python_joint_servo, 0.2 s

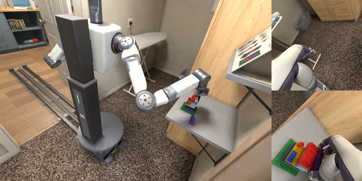R joints -46 40 75 106 68 -76 -36, 219 -687 99, -7 -25 -96, 100 -7 -6, 37, tips 14 11 124, 17 81 125, 6 45 62, -10 43 56, -22 42 51. L joints -31 33 22 134 59 -74 -31, 320 300 -10, 0 0 -100, -77 64 0, 96, tips 15 12 123, 21 -106 124, 4 -106 125, -13 -107 122, -28 -104 102. Torso joints 639. Camera -552 -631 610, 71 37 -60, 53 -85 10
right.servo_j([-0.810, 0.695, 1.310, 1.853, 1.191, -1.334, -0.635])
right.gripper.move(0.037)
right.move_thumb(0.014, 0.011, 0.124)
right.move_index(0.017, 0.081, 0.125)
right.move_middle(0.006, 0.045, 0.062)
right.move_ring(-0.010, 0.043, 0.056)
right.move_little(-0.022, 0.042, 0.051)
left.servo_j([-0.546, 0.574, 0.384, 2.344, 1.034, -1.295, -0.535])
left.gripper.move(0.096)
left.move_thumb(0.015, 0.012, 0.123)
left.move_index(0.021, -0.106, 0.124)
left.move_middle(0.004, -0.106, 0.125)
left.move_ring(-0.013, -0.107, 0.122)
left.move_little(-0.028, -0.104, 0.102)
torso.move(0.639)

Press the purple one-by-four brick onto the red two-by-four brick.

right.servo_j([-0.814, 0.699, 1.306, 1.861, 1.174, -1.338, -0.614])
right.move_thumb(0.014, 0.009, 0.124)
right.move_index(0.017, 0.083, 0.125)
right.move_middle(0.006, 0.045, 0.063)
